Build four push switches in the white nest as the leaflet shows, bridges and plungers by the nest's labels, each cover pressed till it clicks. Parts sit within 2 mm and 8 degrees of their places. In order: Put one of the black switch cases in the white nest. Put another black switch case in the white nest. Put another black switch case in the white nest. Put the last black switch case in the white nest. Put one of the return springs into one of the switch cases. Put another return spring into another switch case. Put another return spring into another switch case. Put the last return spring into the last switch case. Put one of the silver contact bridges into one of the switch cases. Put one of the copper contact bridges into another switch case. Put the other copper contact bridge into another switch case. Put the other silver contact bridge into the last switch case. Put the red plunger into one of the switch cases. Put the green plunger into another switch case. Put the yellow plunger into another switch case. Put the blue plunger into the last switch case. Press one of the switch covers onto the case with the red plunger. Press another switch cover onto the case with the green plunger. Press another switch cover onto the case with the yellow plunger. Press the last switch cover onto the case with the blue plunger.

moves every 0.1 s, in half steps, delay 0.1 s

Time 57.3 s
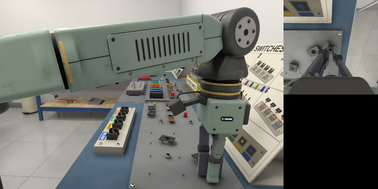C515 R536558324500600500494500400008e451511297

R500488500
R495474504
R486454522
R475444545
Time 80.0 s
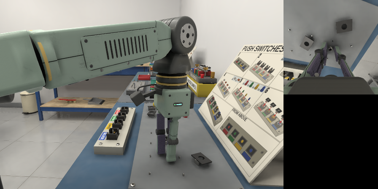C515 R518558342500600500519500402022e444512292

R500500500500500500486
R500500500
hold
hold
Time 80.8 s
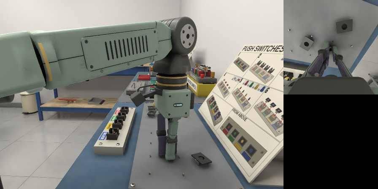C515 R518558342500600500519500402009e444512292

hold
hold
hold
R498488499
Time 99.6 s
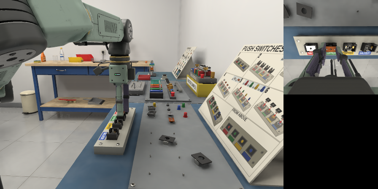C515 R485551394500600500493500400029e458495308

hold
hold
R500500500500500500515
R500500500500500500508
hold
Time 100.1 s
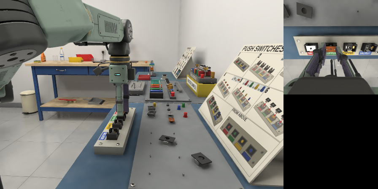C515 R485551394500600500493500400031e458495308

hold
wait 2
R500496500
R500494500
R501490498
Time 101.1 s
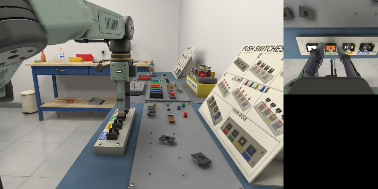C515 R487549394500600500493500400041e458495309

R621510501
R634516502e544514545
R632520503501498498500
R607520501
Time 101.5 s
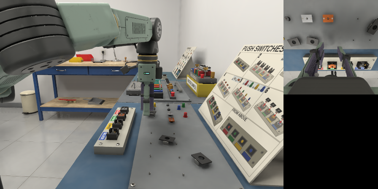C515 R507550394499600500493500400041e466498316

R576518499
R541512500
R515508502
hold
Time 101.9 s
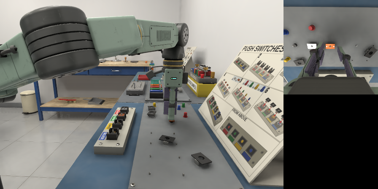C515 R527554394499600500494500400041e472501323

R500500500
hold
hold
hold
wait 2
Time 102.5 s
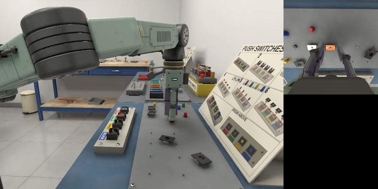C515 R528555394500600500494500400041e472501323

R502504501
R501508503
R501512503
R500510500
R500508500
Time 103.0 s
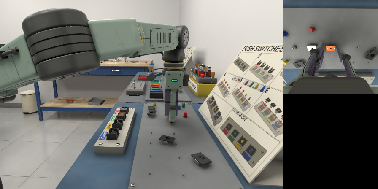C515 R528556394500600500494500400041e472502323

hold
R500502500
R500500500500502500476
hold
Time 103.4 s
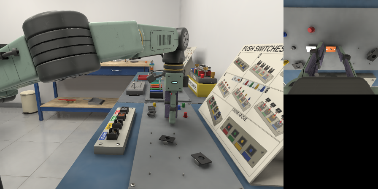C515 R528557394500600500494500400041e473502323

R500500500500500500500
hold
hold
hold
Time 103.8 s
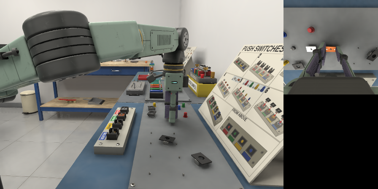C515 R528557394500600500493500400030e473502323

hold
hold
hold
hold
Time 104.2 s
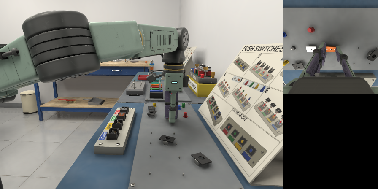C515 R528557394500600500493500400029e472502323

R500488500
R495476497
R479460493
R459452484
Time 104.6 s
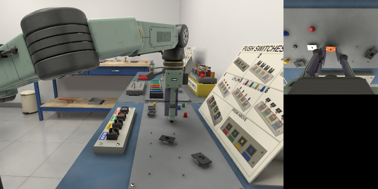C515 R527555394500600500493500400029e472501323

R432464474
R409482465
R394496459
R393502458
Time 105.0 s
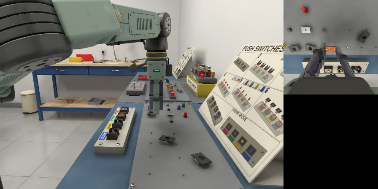C515 R512548388501600500493500400029e464497314

R390506459
R398508461
R419508468
R444508478e461500471
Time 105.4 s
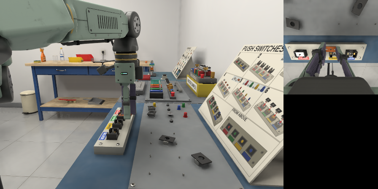C515 R490549380501600500493500400029e450497301

R471506491
R489502496
hold
R500500500
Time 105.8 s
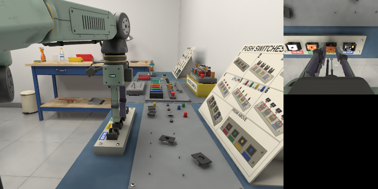C515 R484550378500600500493500400029e445497297

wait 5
R500502500500498500500
R500506500
R500508500500498500500
R500506500
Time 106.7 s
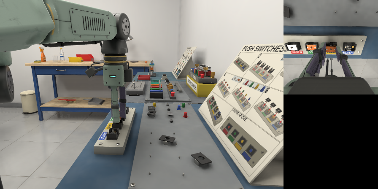C515 R484550378500600500494500400029e445498297

R500504500
hold
R500502500
hold
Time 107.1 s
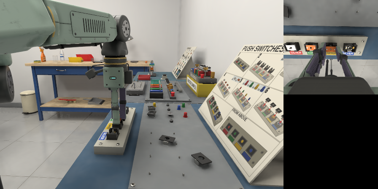C515 R484551378500600500495500400029e445498297

hold
hold
R500500500500500500514
R500500500500500500508
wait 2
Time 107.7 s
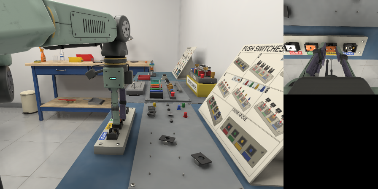C515 R484551378500600500495500400032e445498297

hold
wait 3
R500496500
R500492500
R502490501
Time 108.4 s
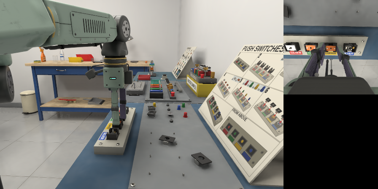C515 R484551378500600500495500400037e445498297

R505490503500500500504
R522492514
R541498530
R570504551
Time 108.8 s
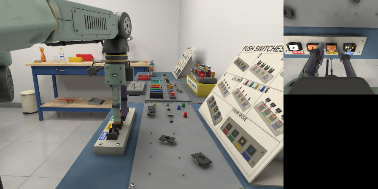C515 R486549379500600500495500400041e447497298

R594508566
R607512576
R608516577
R610518578
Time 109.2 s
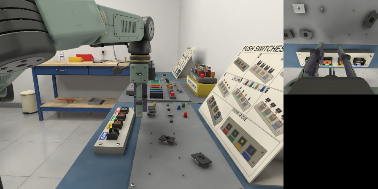C515 R501550390499600500495500400041e462497312

R603518574501502498500
R581514559
R555510540
R532506520
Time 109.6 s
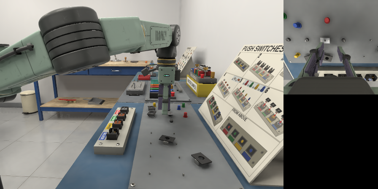C515 R523554405498600500494500400041e476500331

R514502508
hold
R500500500
hold
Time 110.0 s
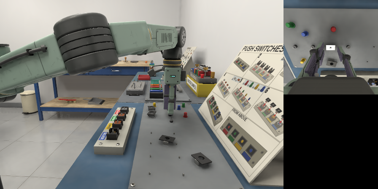C515 R529555409499600500494500400041e478501335

hold
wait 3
R500504500
R500508500
R502512501
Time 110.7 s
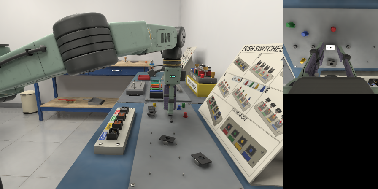C515 R529555409500600500494500400041e478501334

R502510501
R500508500
hold
R500502500
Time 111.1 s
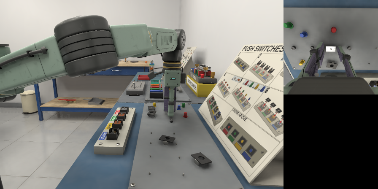C515 R529557409499600500494500400041e478502334

R500500500500502500476
hold
R500500500
hold
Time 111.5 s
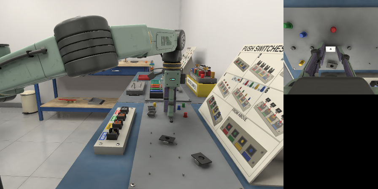C515 R529557409499600500493500400037e478502334

hold
hold
hold
hold
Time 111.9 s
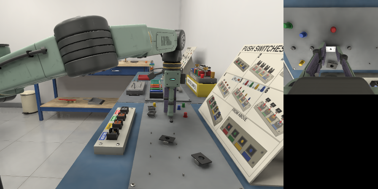C515 R529557409499600500493500400029e478502334

hold
hold
R500490500
R496476495
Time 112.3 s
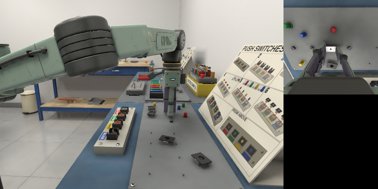C515 R529557409499600500493500400029e478502334

R483458481
R467452465
R444464441
R425484421e440480414
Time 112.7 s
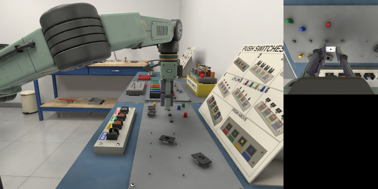C515 R524549404500600500493500400029e475498330

R413498410
R409502405499500502500
R406504402
R407506404
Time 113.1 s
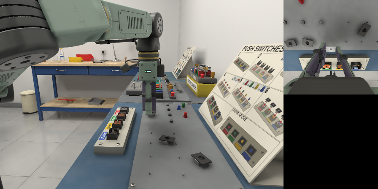C515 R508548388501600500493500400029e461496311

R410506406
R415506414
R433506431
R453506453
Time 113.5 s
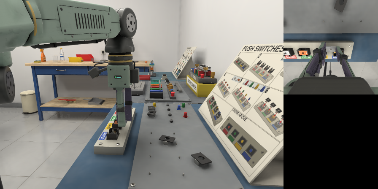C515 R488549367501600500493500400029e440499293

R475502475
R490502490
hold
hold
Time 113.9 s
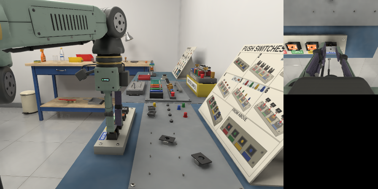C515 R483550362500600500493500400029e432501289

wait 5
R500502500500498500500
R500504500500496500500
R500506500
R500506500
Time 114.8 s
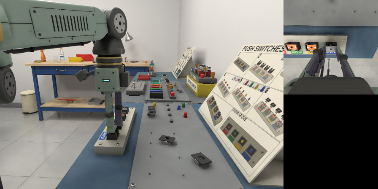C515 R483550362500600500494500400029e432502288

R500504500
R500502500
R500502500
hold
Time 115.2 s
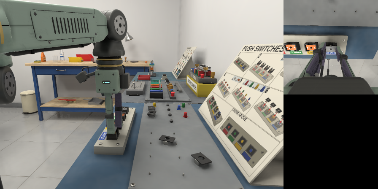C515 R483551362500600500495500400029e432502288

hold
hold
R500500500500500500514
R500500500500500500508
